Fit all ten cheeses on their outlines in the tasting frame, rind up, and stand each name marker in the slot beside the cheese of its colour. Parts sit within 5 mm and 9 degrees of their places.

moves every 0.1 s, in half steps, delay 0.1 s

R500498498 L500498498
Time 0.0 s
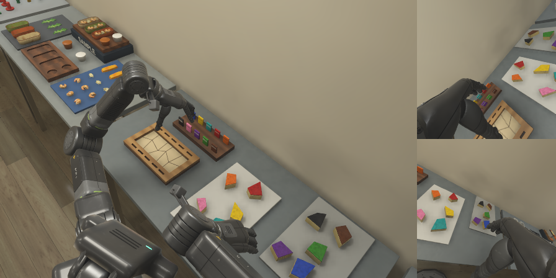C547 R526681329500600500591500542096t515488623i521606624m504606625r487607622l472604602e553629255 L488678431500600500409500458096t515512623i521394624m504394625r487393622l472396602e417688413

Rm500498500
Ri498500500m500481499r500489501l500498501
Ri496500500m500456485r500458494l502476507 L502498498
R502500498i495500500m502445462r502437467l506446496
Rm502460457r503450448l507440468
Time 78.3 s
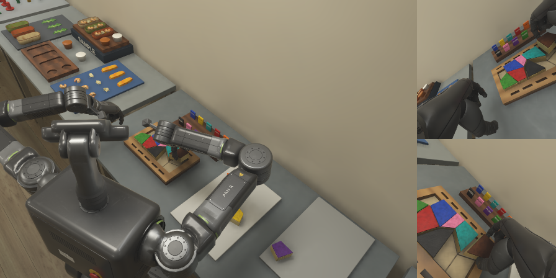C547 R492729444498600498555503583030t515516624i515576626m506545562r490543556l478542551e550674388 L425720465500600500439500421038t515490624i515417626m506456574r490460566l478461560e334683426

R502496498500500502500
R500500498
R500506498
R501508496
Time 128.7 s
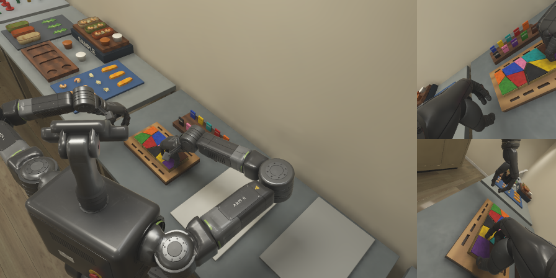C547 R482733436499600500428499569030t515516624i515577626m506545563r489543556l478541551e563674374 L432722468500600499438499422025t515473624i524433625m506434625r490460566l479461559e339686432

R511454493500504502500i500504500m500499505r500498504l500500503 L630506549502506500500t500501500i500499500
R524430485500510500500m500498507l500499503e512458469 L636506550502506500500
R551430471500522500500m500499507r500499506l501498505e526456443 L634506549502506498500
R579454453500534500500m500500506l501499503e540466417 L632504549502506498500
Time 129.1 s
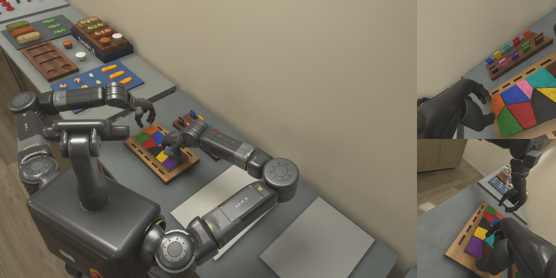C547 R485724435499600500431499572034t515513624i515581626m506543569r490541559l478541554e564670371 L457724479499600499434499424026t515474625i524433626m506433625r490460566l479461559e361687449

R603484440500544500500r500500504l500500503 L632508549502506498500
R621494432500550500500m500500503l500500502 L634504549502506500500
R625498431498554500500r500500502 L634506549502506498500e633498519
R629498427498556500500l501500501 L634506551502506498500
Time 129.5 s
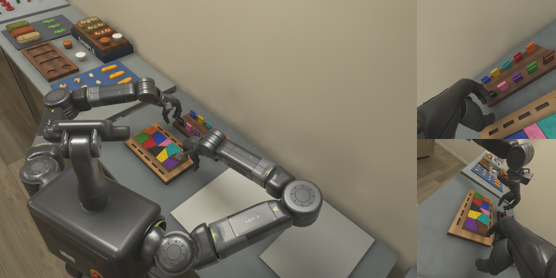C547 R505720424498600501455498589034t515513624i515581626m506543574r490541564l478540558e573666351 L483725488499600499431499427026t515474624i524432625m506433625r490460566l479461559e386688457

R625498429498554498500r500500501l501500501 L623504548502506498500
R625500429498554498500r500499501 L607506543
R625498431498554498500 L578504533500504498500
R627498431498556498500l500499501 L548506521
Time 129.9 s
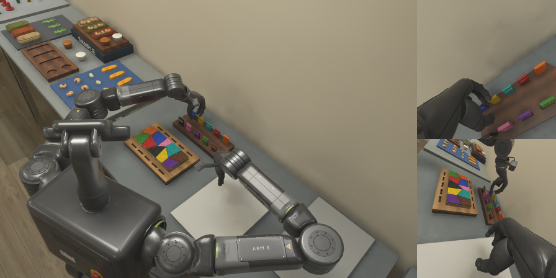C547 R530720410499600501490499600034t515513624i515581626m506543574r490540566l479540559e579671325 L506727497499600500429499430026t515474624i524432625m506433625r490460566l479461559e411688458

R616498434498552498500 L521508511
R603498442498546498500 L503506505502500498500
R577496456498534500500 L497502504
R548498474498522500500 L496500501
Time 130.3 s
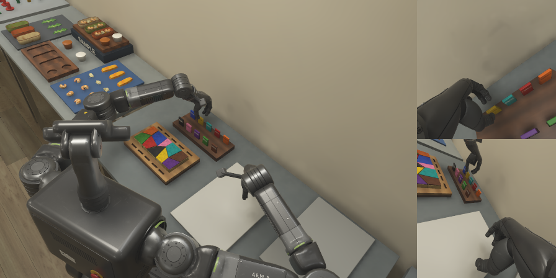C547 R553720398499600501524499597034t515513624i515581626m506543574r490540566l478539560e577679303 L511728499500600500428500431026t515474624i524432625m506433625r490460566l479461559e419688456

R522498489
R507498497
hold
hold
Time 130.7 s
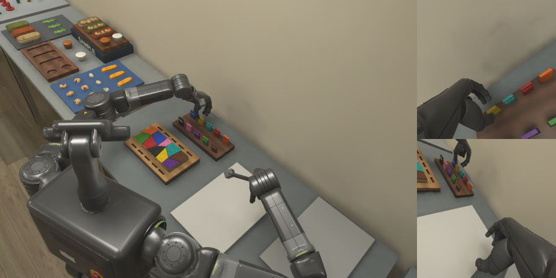C547 R557720396499600500530500595034t515513624i515581626m506543574r490540566l478539560e576681298 L511729499500600500428500431026t515474624i524432625m506433625r490460566l479461559e419688456

hold
hold
L496498499
R494496501 L494498501
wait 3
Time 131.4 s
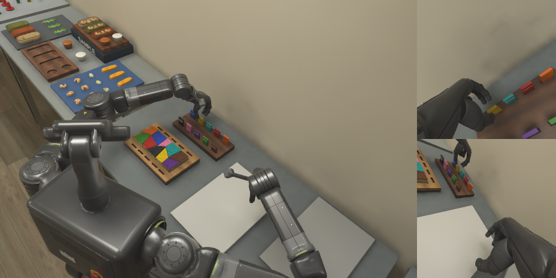C547 R557720396499600500530500595034t515513624i515581626m506543574r490540566l478539560e576681298 L511729499500600500428500430026t515474624i524432625m506433625r490460566l479461559e419689456

L496504499t500498500i500502500m500501500
L496512499t500494500i500505500m500504500
L496516499i500505500m500504500
R496498499 L496514499t500495500i500506500m500505500
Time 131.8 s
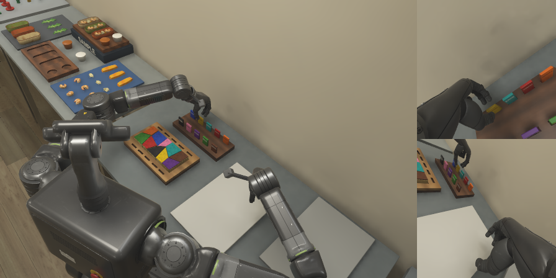C547 R557720396499600500530500595034t515513624i515581626m506543574r490540566l478539560e576681298 L510730499500600500428500431020t515470625i524436626m506435625r490460566l479461559e419689456

L498510500t500495500i500506500m500505500
L498508500t500496500i500506500m500505500
Lt500495500i500506500m500505500
Lt500495500i500506500m500505500
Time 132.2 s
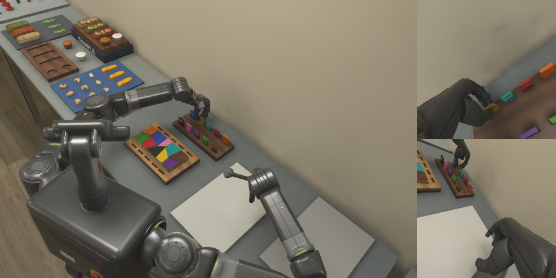C547 R557720396499600500530500595034t515513624i515581626m506543574r490540566l478539560e576681298 L510733499500600500428500431008t515465625i524443626m506441625r490460566l479461559e418691456

Lt500495500i500506500m500505500
Lt500500499i500501499m500505500
Lt500495498i499504498m500501499r500500499
L496496499t501490497i499505498m500502498r500500498l500500498
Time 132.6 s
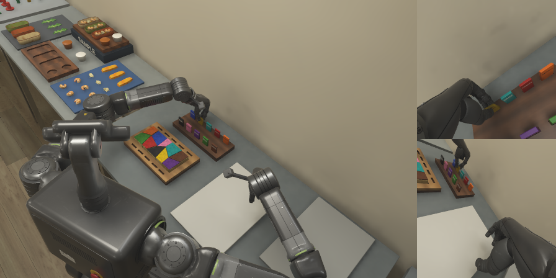C547 R557720396499600500530500595034t515513624i515581626m506543574r490540566l478539560e576681298 L510733499500600500428500431004t515465625i524446626m506446626r490460566l479461559e418691456

L496484497t501485496i498506498m499502498r500500497l500500497
L496464497t501487496m499504498r500500497l501500497
L493438491i498507497r500500497l501499497e495464503
L485422480r500500497
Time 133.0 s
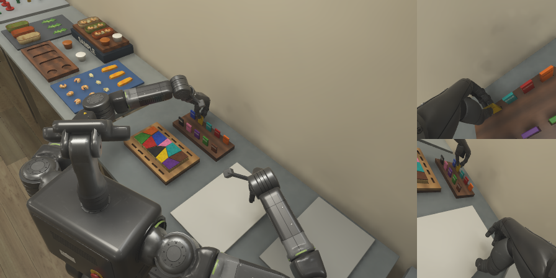C547 R557720396499600500530500595034t515513624i515581626m506543574r490540566l478539560e576681298 L510729499500600500428500430002t515462625i524446626m506444625r490460563l479461556e418690456

L466436455t502489496r500500497l500500498
L448462428r500500497l500500498
L429488403
L419496388r500499497l500499498e410498505
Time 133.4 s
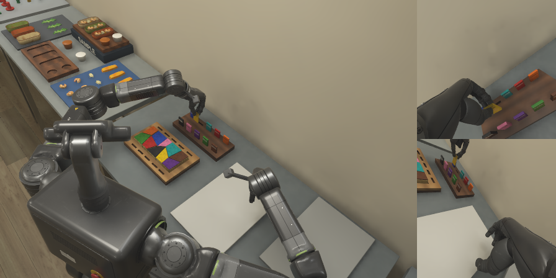C547 R557720396499600500530500595034t515513624i515581626m506543574r490540566l478539560e576681298 L503719489500600501428500430002t515462624i524446626m506444625r490460559l479460554e411684458

L414500379e409496501
L414500377
L414500377r500499499l500499499
L414498379
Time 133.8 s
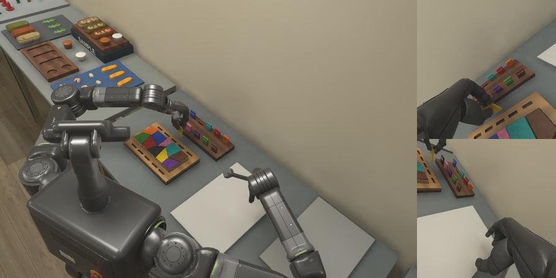C547 R557720396499600500530500595034t515513624i515581626m506543574r490540566l478539560e576682298 L488719467500600501428501430002t515462624i524446626m506444625r490459557l479459552e393684458

L412498378e441492490
L416500383r499499499e451490489
L431500401e465492493
L446508422e478498495
